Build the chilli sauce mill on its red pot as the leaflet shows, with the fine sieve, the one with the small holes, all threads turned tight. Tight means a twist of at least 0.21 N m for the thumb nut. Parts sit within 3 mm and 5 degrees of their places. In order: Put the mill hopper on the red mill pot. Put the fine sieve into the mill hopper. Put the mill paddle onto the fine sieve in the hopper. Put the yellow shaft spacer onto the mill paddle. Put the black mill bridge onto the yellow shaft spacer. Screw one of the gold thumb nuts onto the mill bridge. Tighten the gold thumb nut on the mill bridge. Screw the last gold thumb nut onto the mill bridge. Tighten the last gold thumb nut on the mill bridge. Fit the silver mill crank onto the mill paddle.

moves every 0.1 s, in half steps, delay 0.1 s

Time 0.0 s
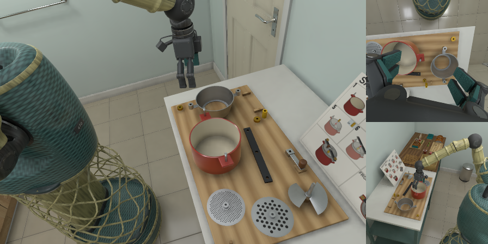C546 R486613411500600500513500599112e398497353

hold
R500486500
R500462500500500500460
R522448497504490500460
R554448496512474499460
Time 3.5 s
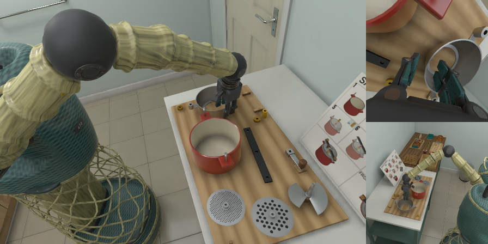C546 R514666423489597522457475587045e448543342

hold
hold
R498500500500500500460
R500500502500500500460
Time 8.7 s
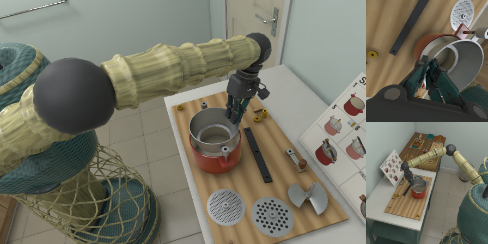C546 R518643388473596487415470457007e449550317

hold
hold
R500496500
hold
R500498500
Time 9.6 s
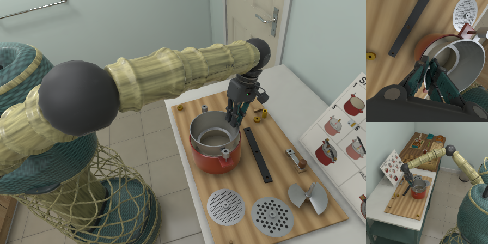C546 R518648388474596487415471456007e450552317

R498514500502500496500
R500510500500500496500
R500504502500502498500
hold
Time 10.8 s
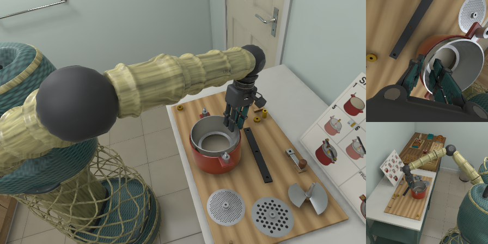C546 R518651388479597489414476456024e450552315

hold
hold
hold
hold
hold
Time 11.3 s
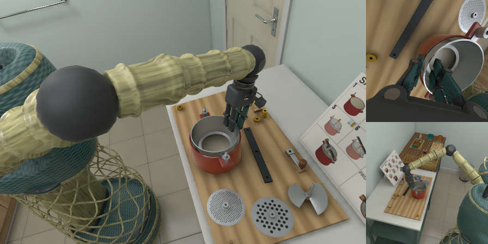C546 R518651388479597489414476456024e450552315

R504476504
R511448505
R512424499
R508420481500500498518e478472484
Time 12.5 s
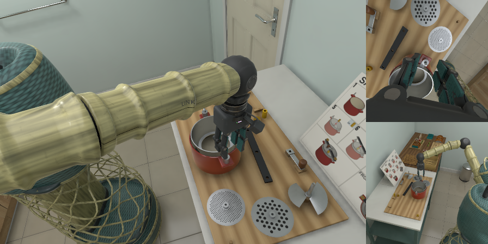C546 R508634344494600498411494454042e422542273

R472542413505498491500e447526422
R481562438503500494500e469530443
R487582461e494534466
R494590481500500498500e510534485
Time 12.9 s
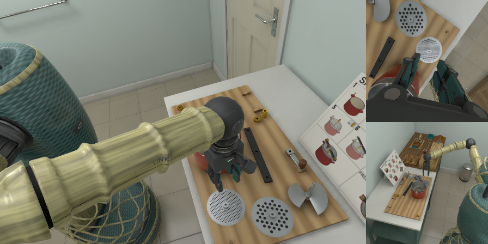C546 R504647329499600501411500454042e414548259

R499594494e522536496
R500586500e526534501
R498568502
R498544502
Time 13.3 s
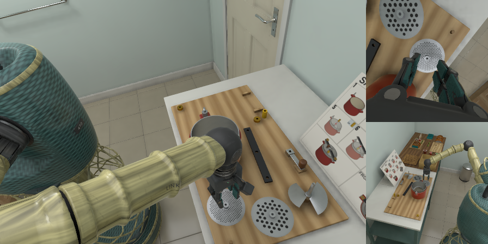C546 R503666328500600500411500454042e419555259

R500520502
hold
hold
hold
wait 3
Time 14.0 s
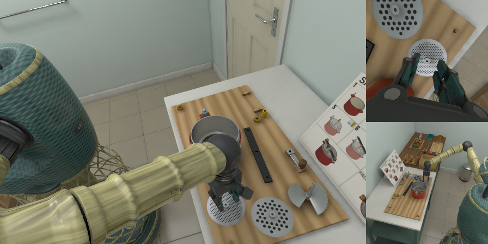C546 R503668328500600501411500454042e420556259

R498514502
R498528502
R500538502
R500540500e514522498
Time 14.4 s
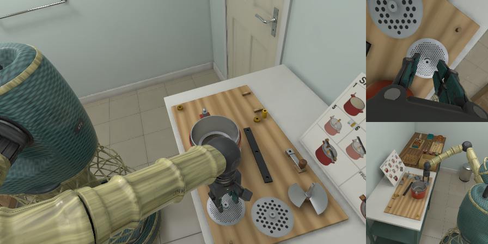C546 R503673328500600501411500454042e421558260

R500532500
R500522500
R498512502
R498502502
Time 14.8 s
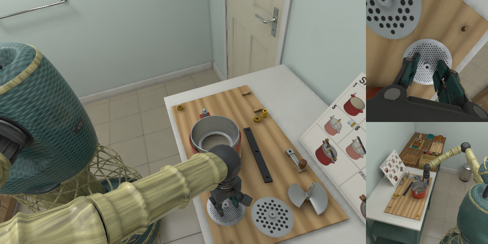C546 R503678328500600501411500454042e423561260

hold
R500498500500500500460
R500500500500500500460
R500500500500500500462
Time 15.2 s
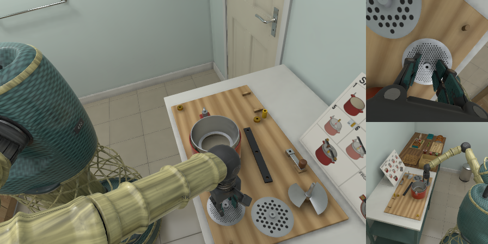C546 R503678328500600501411500454014e423561260

hold
hold
hold
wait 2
R500472502
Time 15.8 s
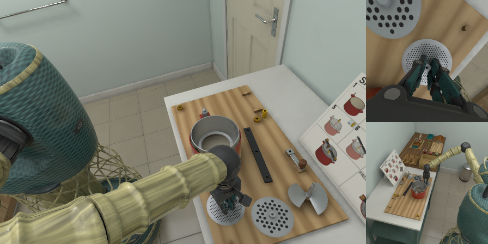C546 R503678328500600501411500454014e423561260

R500442502
R500410502e471466493
R498394502e467464492
R500386500e465460496
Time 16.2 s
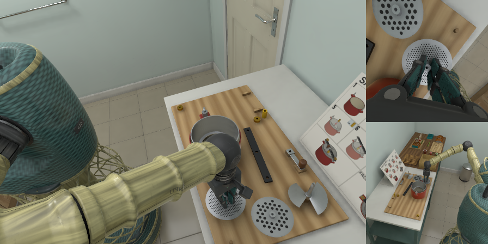C546 R503661328500600501411501454013e417554259

R500386502e466458500
R499386508e470460505
R498390518
R497408547
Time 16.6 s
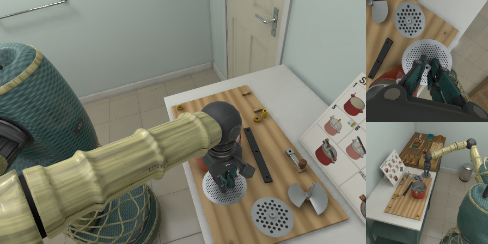C546 R503637330500600501411501454013e411545259

R497430579
R496468607e535470558
R496502625e550482567
R495520629e557486576
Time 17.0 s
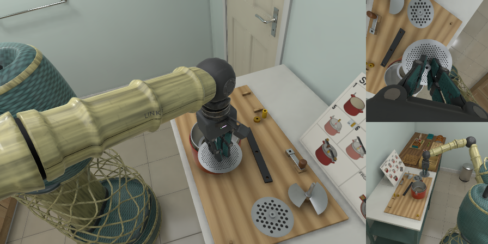C546 R502629351500600500411500454013e417538272

R494522627e553488578
R495530617e551494575
R495544597e548504565
R497566563e541518546
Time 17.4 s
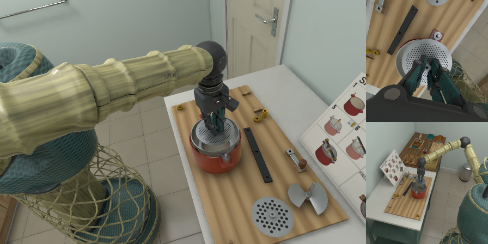C546 R501636375500600500411500454013e428536288

R499580530e535528524
R499572510
R500548502
R500522500
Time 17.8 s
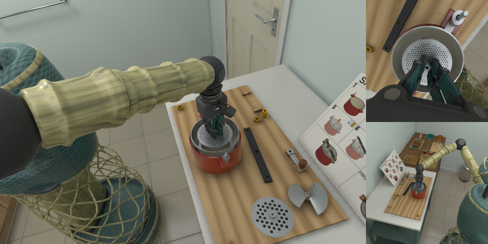C546 R501650379500600500411500454013e434541293

R500506498
hold
hold
hold
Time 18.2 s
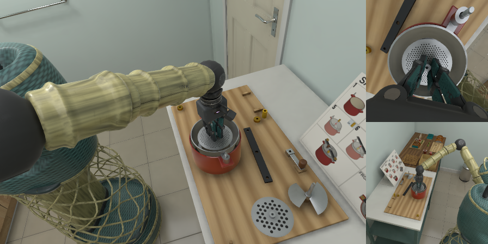C546 R501651379500600500411500454013e434542292

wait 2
R498522500
R498542498
R498548500
R498538500e514520498
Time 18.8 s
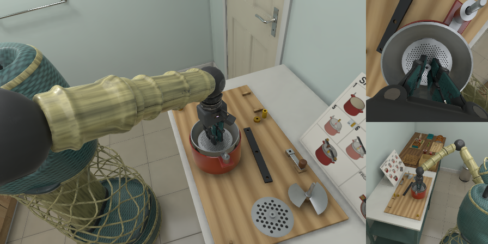C546 R500659379500600500411500454013e436544293

R498528500e512518499
R500518500
R500510500
hold
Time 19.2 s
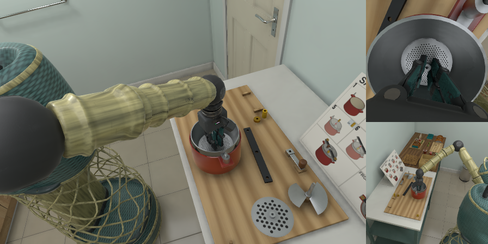C546 R500663379500600500411500454014e438546293

hold
R500502500500500502516
hold
hold
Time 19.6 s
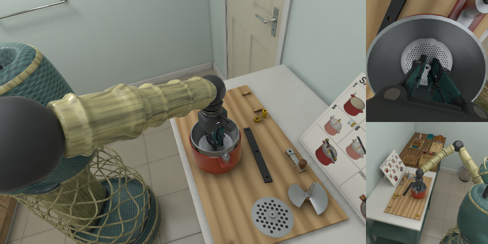C546 R500663379499600501411499454028e438547293

hold
hold
hold
R500474502
R500446500
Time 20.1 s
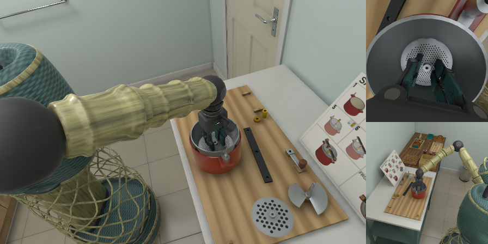C546 R501661379499600501411499454030e438546293

R502416498
R509402493e468468486
R535412474e478484480
R563438453500500500506e492502481
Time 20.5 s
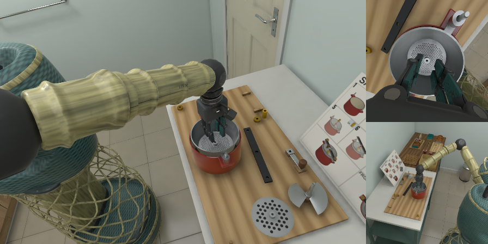C546 R502644378500600501411500454030e432540290

R585470438e508522485
R599494430e521536490
R602508426e527544493
R604512424e530546499
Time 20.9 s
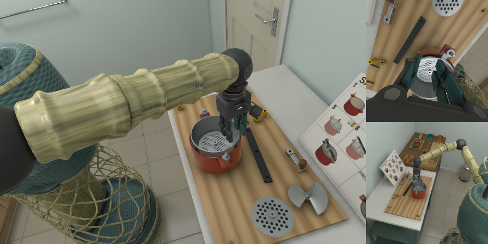C546 R521639364499600501411500454036e435546288

R604514424e531548505
R604514424e533548510
R602514424498498498500e538552516
R600516426
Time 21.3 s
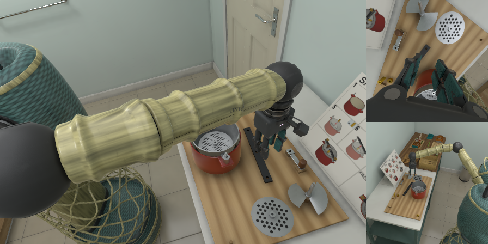C546 R543641348499600501411499454036e443557290

R591520433
R578524443
R552530464
R526532481
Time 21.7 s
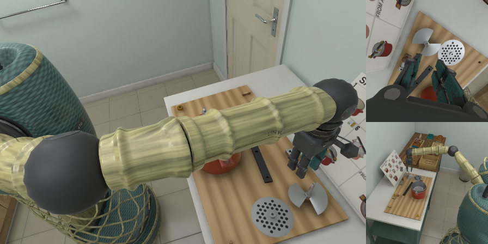C546 R562646334499600501412499453036e450568295

R507520495
R502506500
hold
hold
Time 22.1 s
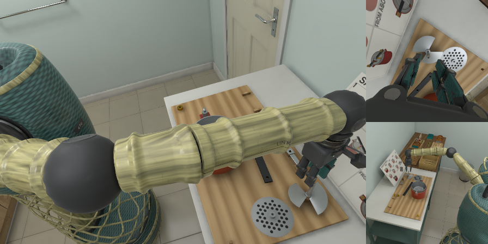C546 R563649333499600500412500453036e451569296

hold
hold
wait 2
R500520502
R502542502e507526495
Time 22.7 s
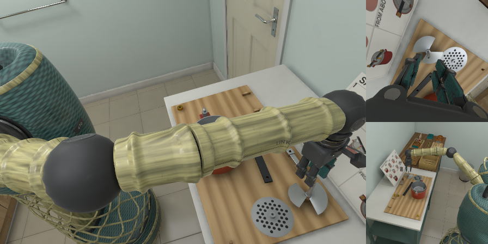C546 R563650333500600500412500453036e451570296

R502556502
R502556500
R500544502
R498534502
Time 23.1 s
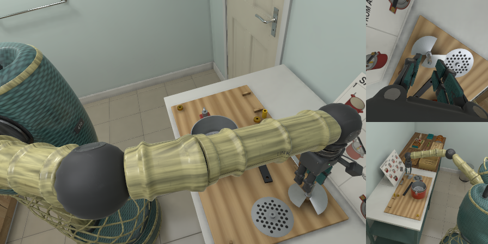C546 R564662334499600500412500453036e453575295

R498518502
hold
hold
R500498500500500500464
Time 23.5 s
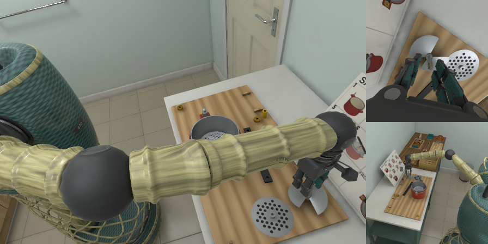C546 R563664334500600500412500453036e453576295

hold
R500500502
hold
hold
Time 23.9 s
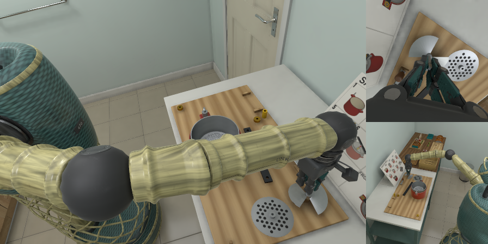C546 R564664334500600500412500453009e453576295

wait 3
R498498502
hold
hold
R498474502
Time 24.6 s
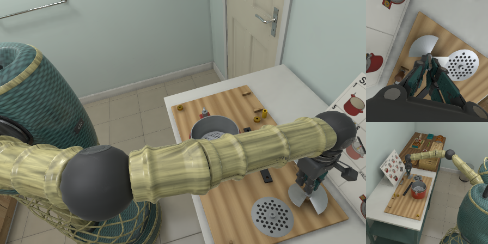C546 R563664334500600500412500453009e453576295

R496448504
R482424516e481458492
R461416531e472446485
R444416541
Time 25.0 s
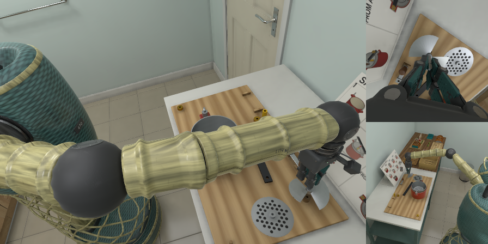C546 R561653336500600500412500453009e450568294

R433426550
R424434559
R417440564e460438486
R413444566e460444484
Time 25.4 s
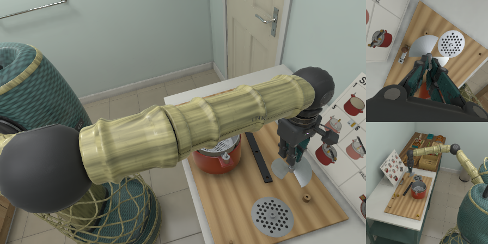C546 R546638347500600500412500453009e441553291

R411446569e461446490
R409448571
R407452571
R409462569
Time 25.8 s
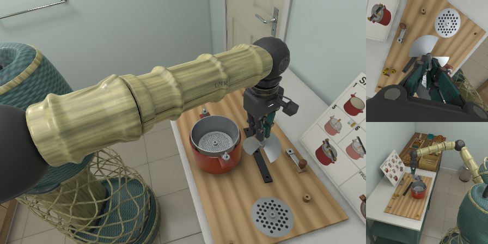C546 R524625363500600500412500453009e432541290

R413476566e472464503
R420496561e482476502
R428516557
R439540549
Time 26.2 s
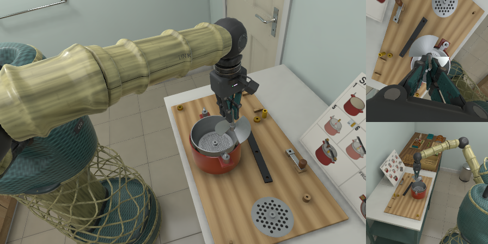C546 R507624376500600500412500453009e428534291

R450562540
R467576526
R481578514502500500500e523524503
R491562507e520526500
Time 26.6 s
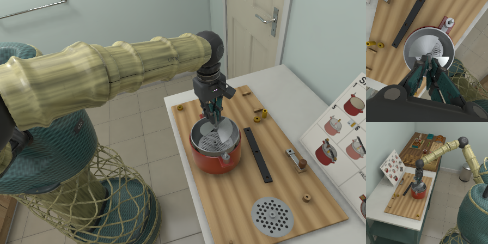C546 R500637382499600500412500453009e431536294

R496542502
R498520502
hold
hold
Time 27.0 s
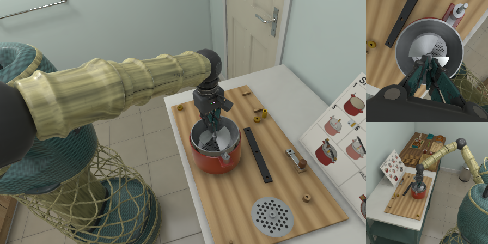C546 R499645383500600501412500453009e433538294

hold
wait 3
R500502500
R498504498502502500500
R498508498
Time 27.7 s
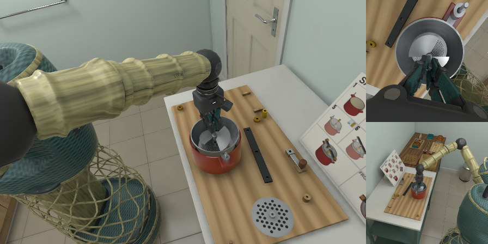C546 R499645383500600501412500453009e433539293

R500510498
R500510500
R500510502
R500510500
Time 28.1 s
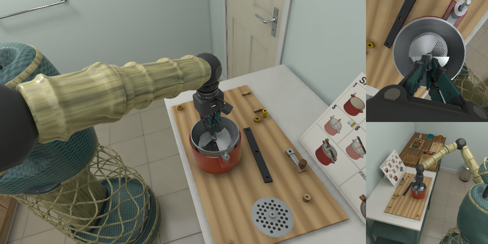C546 R499647382500600502411501454009e433539293

R500510500
R500510500
R500510502
hold
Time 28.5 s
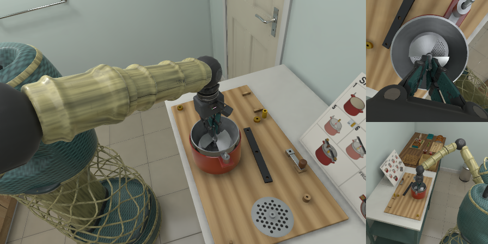C546 R499650382500600502411501454009e434540294

hold
R500500500
R500500500500500500516
hold
